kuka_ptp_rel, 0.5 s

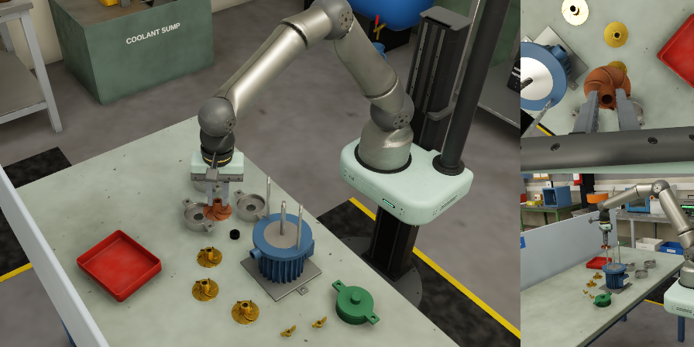R joints 22 31 28 83 -16 67 -43, 612 -29 248, 5 -1 -100, 78 -63 4, 20. Torso joints 461. Base. Camera 1121 710 1117, -49 -57 -66, -76 65 1

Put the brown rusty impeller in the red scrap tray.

PTP_REL {A1 -3.28, A2 16.93, A3 -9.43, A4 -18.35, A5 0.34, A6 -2.90, A7 19.50}
GRIP(0.0)
